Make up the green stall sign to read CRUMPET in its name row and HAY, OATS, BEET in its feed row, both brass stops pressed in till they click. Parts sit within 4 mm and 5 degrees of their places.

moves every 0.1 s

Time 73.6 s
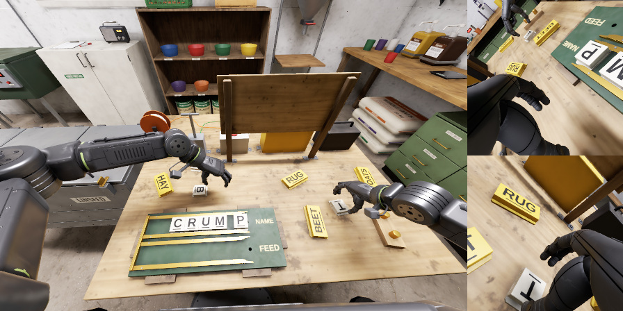C548 R590624310500600499486500599056t513505604i520574605m505574605r492534555l482533550e625565220 L480619328500600500400500505056t513495605i520426605m505426605r492466556l482467550e397563291

L447500569501507500500e508508505
L447499568501507500500e515504511
L451500563500507500500
L457502555501506501500
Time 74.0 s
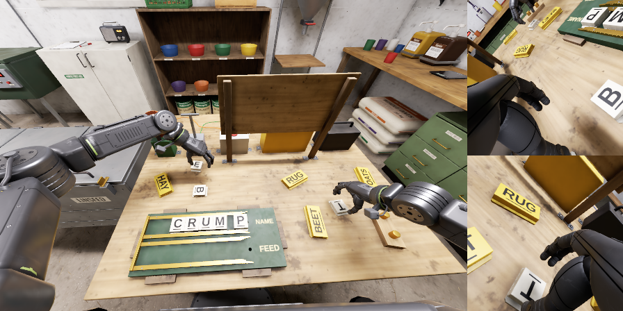C548 R590625310500600499486501599056t513505604i520574605m505574605r492534555l482533550e625565220 L464619350501600499401501512056t513495605i519426605m505426605r492466556l482467550e400565293

L469509540501504501500
L480516525501503501500
L490515512
R499499499 L496510504
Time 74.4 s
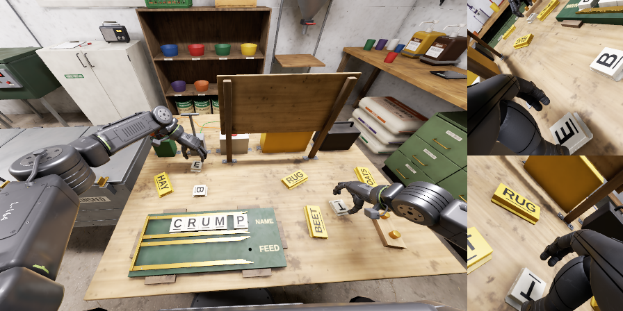C548 R590625309500600499486501599056t513505604i520574605m505574605r492534555l482533550e625565220 L457623358501600500401501515056t513495605i519426605m505426605r492466556l482467550e407568297

hold
hold
hold
hold
L500508500500498500500
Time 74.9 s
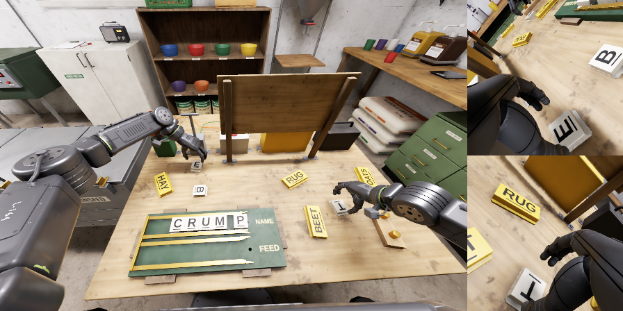C548 R590625310500600499486501599056t513505604i520574605m505574605r492534555l482533550e625565220 L457624359500600500401500516056t513495605i519426605m505426605r492466556l482467550e407569297

L501516500500497500500
L501520500500496500500
L501519499t500498500i500502500m501503500
L500517499t500496500i500504500m501505500
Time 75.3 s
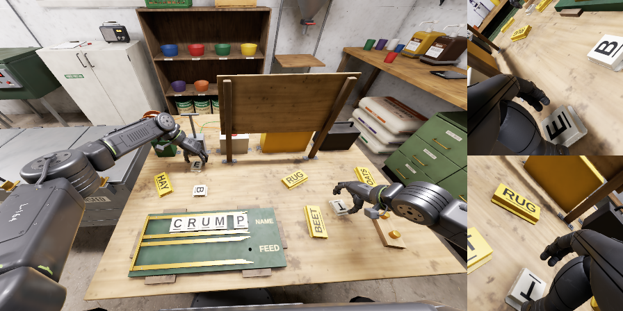C548 R590625310500600499486501599056t513505604i520574605m505574605r492534555l482533550e625565220 L458630359500600500401500512054t513494605i519427605m505428605r492466556l482467550e408571297

L499515498t500496500i500504500m500505500
L499510499t500496500i500505500m500505500
Lt500496500i500505500m500505500
Lt500496500i500505500m500505500
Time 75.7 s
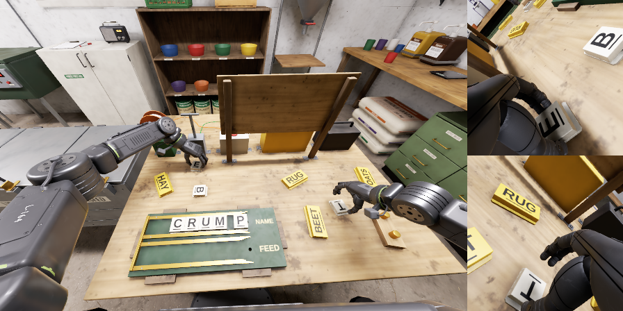C548 R590625310500600499486501599056t513505604i520574605m505574605r492534555l482533550e625565220 L457634359500600500401500512043t513490605i519434605m505434605r492466556l482467550e409574297

Lt500496500i500505500m500505500
Lt500501500i500505500m500501500
Lt500495499i500502499m500503499
Lt501482497i500507499m500508498r500500498l500500498
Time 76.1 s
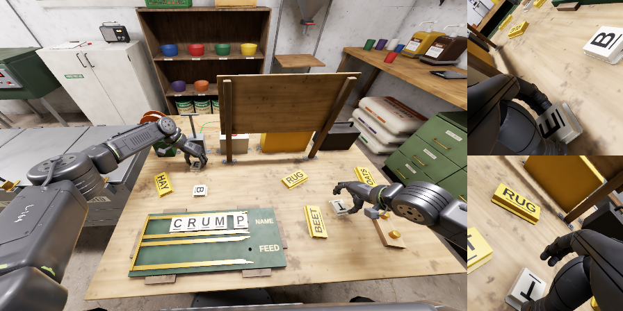C548 R590625310500600499486501599056t513505604i520574605m505574605r492534555l482533550e625565220 L457634359500600500401500512042t513490605i520436605m505436605r492466556l482467550e409574297

L499497499t502470493i499511497m499512496l501500498
L499484499t502469492i499514497m499514495r500500497e497489501
L500469498t502469492i499516497m499516495l501500498
L505454493r500500498
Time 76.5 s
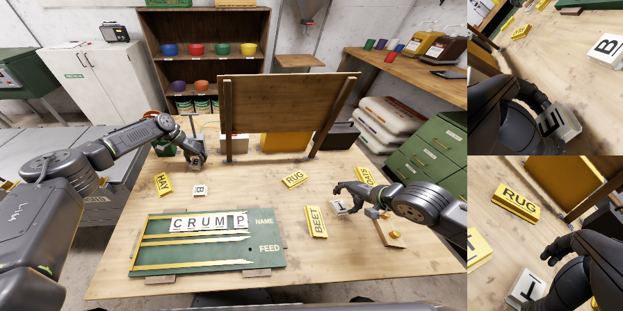C548 R590624309500600499486501599056t513505604i520574605m505574605r492534555l482533550e625565220 L458628359500600500401500512038t513487605i520437605m505437605r492466553l483467547e408571297

L514448485500499500500r500500498l500500498
L528457471500498500500t503469491r500500498l500500498
L541471458500496500500e483483491
L552486447500496500500r500500498l500500498e487486493
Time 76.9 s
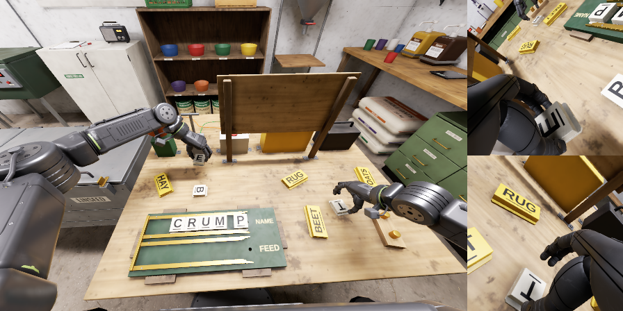C548 R590624310500600499486501599056t513505604i520574605m505574605r492534555l482533550e625565220 L465616352499600501400499510038t513488605i520437605m505437605r492466551l482467545e402564295

L559494441499495499500
L562498438499495499500r500500498l500499499
L563499437499495499500
L563500437499495499500
